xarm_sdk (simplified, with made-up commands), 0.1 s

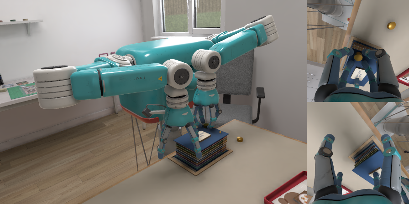R 354 -262 950, 0 1 -100, -2 100 1, 126, tips 0 -73 123, 72 0 123, 0 73 123, -72 0 123. L 320 -104 951, 1 0 -100, 38 92 0, 31, tips 0 22 123, 23 0 123, 0 -22 123, -22 0 123. Base. Camera 780 -653 1308, -76 55 -36, 61 79 -8
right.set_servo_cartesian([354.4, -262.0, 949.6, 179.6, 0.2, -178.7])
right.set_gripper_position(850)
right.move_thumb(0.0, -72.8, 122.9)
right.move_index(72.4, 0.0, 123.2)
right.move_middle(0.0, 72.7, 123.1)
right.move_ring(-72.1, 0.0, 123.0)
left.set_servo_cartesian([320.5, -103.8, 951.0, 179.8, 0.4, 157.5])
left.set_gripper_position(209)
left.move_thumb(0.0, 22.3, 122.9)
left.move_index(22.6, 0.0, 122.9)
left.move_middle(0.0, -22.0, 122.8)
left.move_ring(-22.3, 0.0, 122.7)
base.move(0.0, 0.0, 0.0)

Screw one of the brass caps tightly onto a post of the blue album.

right.set_servo_cartesian([354.2, -262.2, 947.7, 180.2, 0.1, -178.7])
right.set_gripper_position(789)
right.move_thumb(0.0, -72.6, 122.5)
right.move_index(73.2, 0.0, 122.6)
right.move_middle(0.0, 68.5, 124.3)
right.move_ring(-72.4, 0.0, 122.9)
left.set_servo_cartesian([320.8, -102.9, 948.7, 179.8, 0.4, 156.0])
left.set_gripper_position(158)
left.move_thumb(0.0, 18.3, 122.9)
left.move_index(18.6, 0.0, 122.9)
left.move_middle(0.0, -18.1, 122.8)
left.move_ring(-18.3, 0.0, 122.7)
base.move(0.2, 0.0, 0.0)
